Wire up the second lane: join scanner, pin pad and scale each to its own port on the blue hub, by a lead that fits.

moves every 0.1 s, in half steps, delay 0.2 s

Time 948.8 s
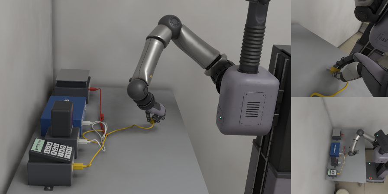C520 R516649596485584552598506518008t510528605i521547606m506550606r492536547e525566618

Rt502518494
hold
hold
Rt502514496i498494498m500494498
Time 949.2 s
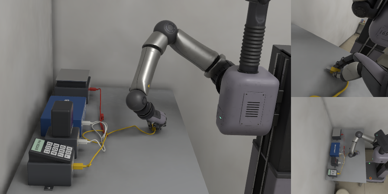C520 R517653596487584553599505516008t509528605i521547606m506550606r492536547e523569617

Rt501505499i499498499m500498499
Rt500499500i500501500m500501500
Rt500498500i500502500m500502500
Rt500497500i500504500m500504500
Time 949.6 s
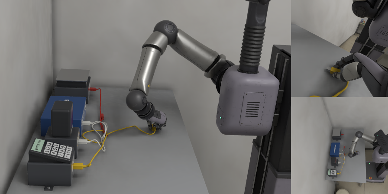C520 R517653596487584553599505516009t509527605i520547606m506550606r492536547e523569617

Rt500496500i500505500m500505500
Rt502494500i500509500m499509500r500499504
Rt503496500i500507500m499509500r500498505
Rt503498499m499508499r500498506
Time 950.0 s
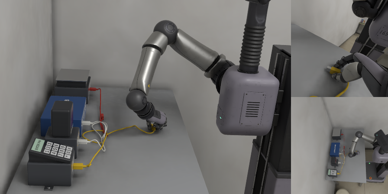C520 R517653596487584553599505516017t509524605i520552606m506554605r492536547e523569617

Rt502500499m500506500r500499505
hold
Rt501501500m500501501r500500502
Ri500499500r500500501
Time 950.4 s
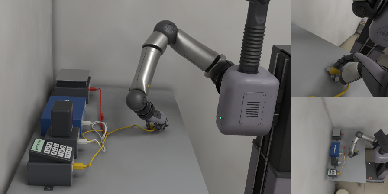C520 R517653596487584553599505516026t512521604i520558606m505562604r492534554e523569617

Rm500499501r500500501
hold
Rm500498501
hold
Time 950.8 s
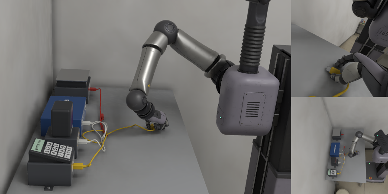C520 R517653596487584553599505516025t513522605i520557606m505562605r492534555e523569617

R499494498t500499500i500501500
R496472501
R484448502499502498500m500499500
R460430507494508499500m500498500
